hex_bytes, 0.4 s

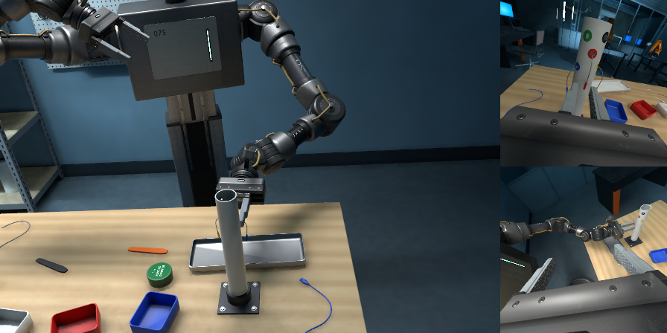R -309 294 1077, 81 57 -11, -21 11 -97, 110. L -85 611 774, -16 14 -98, -99 0 16, 22. Camera 808, -4 52 85, 100 8 0

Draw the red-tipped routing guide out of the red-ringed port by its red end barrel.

8008008008008008000008037FB852800800800CD0
